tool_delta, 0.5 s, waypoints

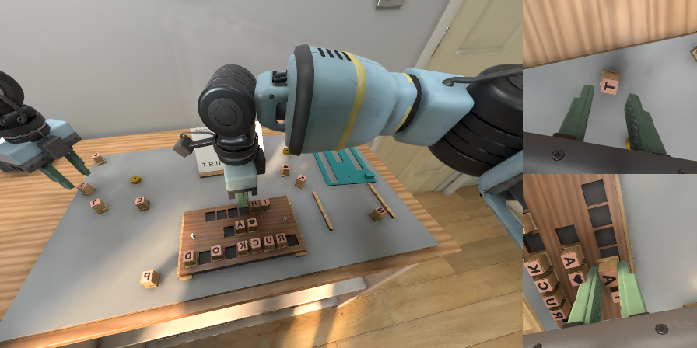R -40 323 235, 0 100 0, -20 0 98, 17. L -440 333 301, 0 100 -1, 24 1 97, 34. Base. Head 0 47. Camera 1224, 0 73 68, 100 0 0

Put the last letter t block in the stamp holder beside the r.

R500500500500500500483 L502501506500500499500 E500500
